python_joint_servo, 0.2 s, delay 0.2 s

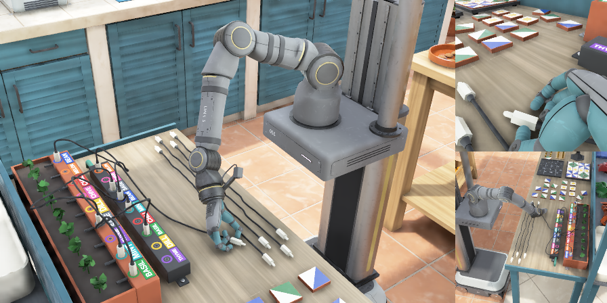R joints 21 63 34 99 -119 -25 106, 472 228 2, -39 59 -71, 87 48 -8, 14, tips 14 21 90, 14 58 92, 5 37 62. Torso joints 575. Base. Camera 954 982 841, -44 -72 -54, -85 52 0
arm.servo_j([0.363, 1.098, 0.596, 1.724, -2.084, -0.432, 1.843])
arm.gripper.move(0.014)
arm.move_thumb(0.014, 0.021, 0.090)
arm.move_index(0.014, 0.058, 0.092)
arm.move_middle(0.005, 0.037, 0.062)
torso.move(0.575)
base.move(0.000, 0.000, 0.000)

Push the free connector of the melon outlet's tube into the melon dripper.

arm.servo_j([0.364, 1.116, 0.596, 1.717, -2.079, -0.427, 1.827])
arm.gripper.move(0.009)
arm.move_thumb(0.014, 0.022, 0.091)
arm.move_index(0.015, 0.051, 0.092)
arm.move_middle(0.005, 0.037, 0.063)
